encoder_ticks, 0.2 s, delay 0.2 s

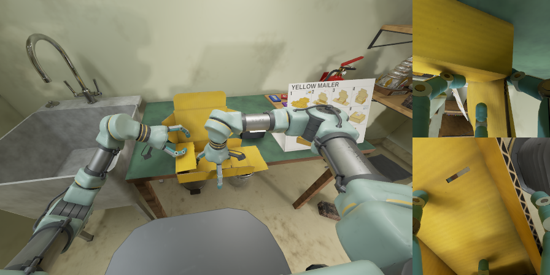R joints 84 30 -93 112 -132 103 108, 447 -98 12, 5 1 -100, -53 85 -1, 142, tips 0 -84 146, 70 40 147, -68 44 147. L joints 45 23 -30 105 -136 97 75, 531 22 92, 21 -77 -61, 65 57 -50, 57, tips 0 43 147, 26 -18 144, -31 -17 145. Torso joints 280. Base. Head -9 43. Camera 104 -9 520, 72 -11 -69, -15 -99 0
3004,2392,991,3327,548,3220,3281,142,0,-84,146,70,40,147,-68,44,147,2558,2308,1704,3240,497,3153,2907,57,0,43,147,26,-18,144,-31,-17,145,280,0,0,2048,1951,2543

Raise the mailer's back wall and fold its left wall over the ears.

2992,2380,981,3291,564,3219,3260,133,0,-77,149,69,40,147,-66,40,149,2701,2336,1487,3306,304,3280,3187,79,0,50,147,43,-25,147,-43,-25,147,280,0,0,2047,1951,2543
